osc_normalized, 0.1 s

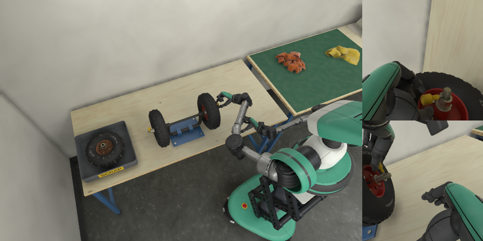R 448 31 138, 51 64 -57, 78 -63 -2, 94, tips 15 -9 124, 21 99 126, 4 102 125, -13 103 122, -27 99 105. L 634 77 208, 26 66 -71, -93 37 0, 15, tips 14 -26 124, 15 -68 125, 7 -43 73, -10 -40 66, -22 -40 57. Base. Camera -38 780 1462, 47 -28 -84, -55 -84 -2

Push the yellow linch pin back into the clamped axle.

[0.000, 0.000, 0.000, 0.000, 0.000, 0.000, -0.96, 0.000, 0.000, 0.000, 0.000, 0.000, 0.000, 0.000, 0.000, 0.000, 0.000, 0.000, 0.000, 0.000, 0.000, 0.000, -0.011, 0.006, 0.052, 0.000, 0.000, 0.000, 0.69, 0.000, 0.000, 0.000, 0.000, 0.000, 0.000, 0.000, 0.000, 0.000, 0.000, 0.000, 0.000, 0.000, 0.000, 0.000, 0.000, 0.000, 0.000]
